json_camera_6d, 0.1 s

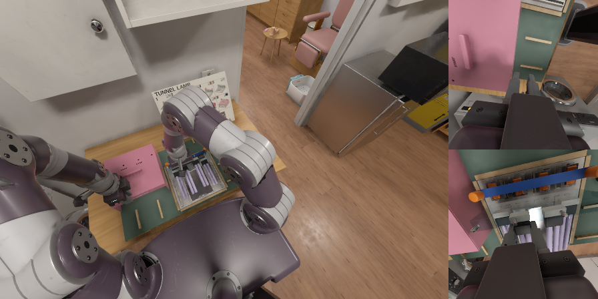R -186 94 803, 0 55 84, 89 -38 25, 31. L -375 187 654, 0 54 84, 44 75 -49, 18. Base. Camera 830, 0 -54 -84
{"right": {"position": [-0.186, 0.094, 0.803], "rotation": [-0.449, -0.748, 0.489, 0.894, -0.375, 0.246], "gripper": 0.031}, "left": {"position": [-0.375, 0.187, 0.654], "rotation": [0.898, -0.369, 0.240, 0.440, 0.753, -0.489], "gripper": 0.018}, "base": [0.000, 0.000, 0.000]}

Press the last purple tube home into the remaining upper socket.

{"right": {"position": [-0.187, 0.093, 0.804], "rotation": [-0.448, -0.749, 0.488, 0.894, -0.375, 0.246], "gripper": 0.000}, "left": {"position": [-0.375, 0.187, 0.654], "rotation": [0.898, -0.369, 0.241, 0.440, 0.753, -0.489], "gripper": 0.018}, "base": [0.000, 0.000, 0.000]}
